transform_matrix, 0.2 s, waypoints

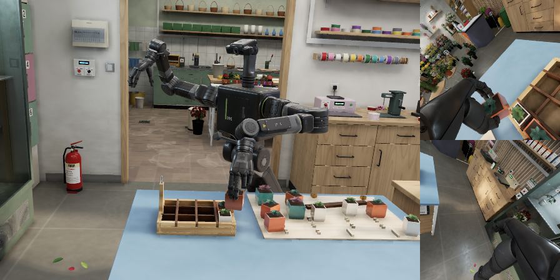R 325 -437 410, 0 0 -100, 100 0 0, 96, tips 15 -12 123, 21 106 124, 4 106 125, -13 107 122, -28 104 102. L 569 441 159, -1 0 -100, -83 -55 1, 40, tips 15 -18 124, 24 -73 125, 6 -73 125, -10 -41 58, -22 -42 52. Base. Camera 1499 1213 657, -69 -67 -26, -71 71 5
right matrix: 0.002 1.000 0.002 0.325 1.000 -0.002 -0.001 -0.437 -0.001 0.002 -1.000 0.410; gripper: 0.096; thumb: 0.015 -0.012 0.123; index: 0.021 0.106 0.124; middle: 0.004 0.106 0.125; ring: -0.013 0.107 0.122; little: -0.028 0.104 0.102
left matrix: 0.553 -0.833 -0.005 0.569 -0.833 -0.553 -0.002 0.441 -0.001 0.006 -1.000 0.159; gripper: 0.040; thumb: 0.015 -0.018 0.124; index: 0.024 -0.073 0.125; middle: 0.006 -0.073 0.125; ring: -0.010 -0.041 0.058; little: -0.022 -0.042 0.052
base: 0.000 0.000 0.000

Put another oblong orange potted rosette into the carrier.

right matrix: 0.002 1.000 0.002 0.325 1.000 -0.002 0.000 -0.438 0.000 0.002 -1.000 0.410
left matrix: 0.683 -0.730 -0.001 0.596 -0.730 -0.683 0.004 0.397 -0.004 -0.002 -1.000 0.155; gripper: 0.025; thumb: 0.016 -0.026 0.123; index: 0.023 -0.069 0.125; middle: 0.006 -0.069 0.124; ring: -0.010 -0.042 0.058; little: -0.021 -0.041 0.053
